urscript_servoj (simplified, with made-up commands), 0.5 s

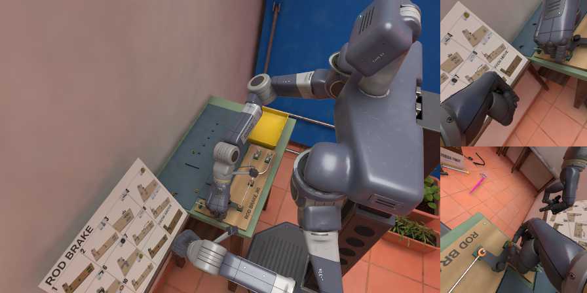R joints 3 61 -98 80 76 -43 -24, 336 162 25, 0 0 -100, -15 99 0, 0, tips 18 35 106, 19 56 108, 7 43 66, -10 40 59, -21 40 54. L joints -66 -50 76 111 66 -60 -29, 362 338 66, -1 0 -100, -90 43 1, 0, tips 21 -44 80, 18 -47 124, 6 -44 74, -10 -40 66, -22 -39 60. Torso joints 658. Base. Camera 138 635 1005, 26 -59 -76, -92 -39 0
right: servoj([0.0534, 1.0587, -1.7171, 1.3922, 1.3294, -0.7493, -0.4215])
right: rq_move(255)
right: set_thumb([0.018, 0.035, 0.106])
right: set_index([0.019, 0.056, 0.108])
right: set_middle([0.007, 0.043, 0.066])
right: set_ring([-0.010, 0.040, 0.059])
right: set_little([-0.021, 0.040, 0.054])
left: servoj([-1.1471, -0.8781, 1.3314, 1.9330, 1.1445, -1.0522, -0.5140])
left: rq_move(255)
left: set_thumb([0.021, -0.044, 0.080])
left: set_index([0.018, -0.047, 0.124])
left: set_middle([0.006, -0.044, 0.074])
left: set_ring([-0.010, -0.040, 0.066])
left: set_little([-0.022, -0.039, 0.060])
set_torso([0.658])
set_base([0.000, 0.000, 0.0000])

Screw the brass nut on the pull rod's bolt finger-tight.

right: servoj([0.0937, 0.9757, -1.7213, 1.5235, 0.8349, -0.7896, 0.2301])
right: set_thumb([0.019, 0.051, 0.097])
right: set_index([0.022, 0.039, 0.097])
right: set_middle([0.007, 0.045, 0.063])
right: set_ring([-0.010, 0.042, 0.057])
right: set_little([-0.021, 0.041, 0.052])
left: set_index([0.018, -0.048, 0.125])
